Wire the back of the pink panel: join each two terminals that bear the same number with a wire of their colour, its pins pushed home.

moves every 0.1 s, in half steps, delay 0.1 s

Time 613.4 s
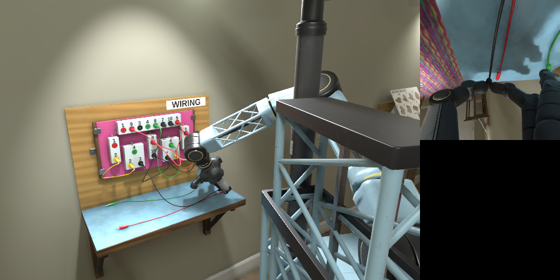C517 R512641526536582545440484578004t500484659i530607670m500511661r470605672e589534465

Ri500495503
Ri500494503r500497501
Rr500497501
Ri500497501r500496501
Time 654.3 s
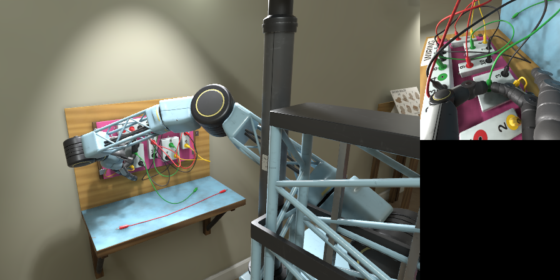C517 R424598519539533586467592480003t500484659i530595676m500511662r470595676e507540439

hold
Rt500516489i500503499m500475482r500503499
Rt500508494i500514493m500487490r500514493
Rt500499498i500522488m500502496r500524486
Rt500496499i500521487m500507498r500521486
Rt500496499i500515489m500508499r500519484
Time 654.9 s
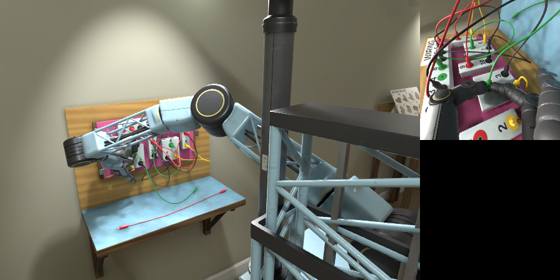C517 R424598520539533586467592480004t500483658i530607670m500511661r470608670e507540440

Rt500496500i500509492m500508501r500510491
Rt500498500i500506494m500506501r500510491
Rr500505496
R506500499i500502498r500503497
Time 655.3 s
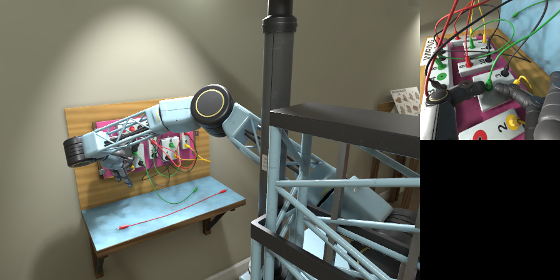C517 R424598520539533586467592479016t500480658i530622659m500520660r470623659e507540440

R510500497r500501499
R515502493m500498500
R521504490m500497500
R523502490r500499501
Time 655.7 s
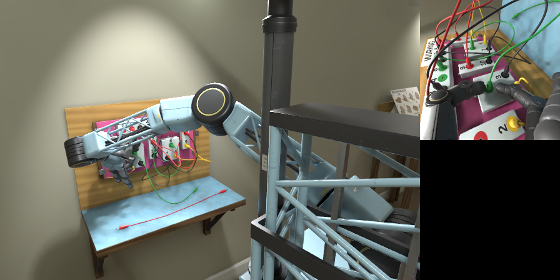C517 R425598519539533586467592480018t500479658i530624657m500521660r470625656e508539440

R521500492
R514502495
R508502497
R504502500498500500500t500501500
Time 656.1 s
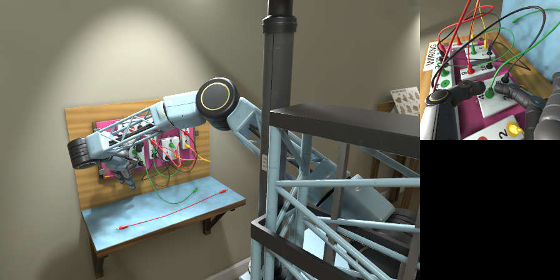C517 R429598517539533586467592480016t500479658i530624657m500518660r470625657e511536440

hold
hold
hold
Rt500503500m500496500
R504502498t500505500m500495500
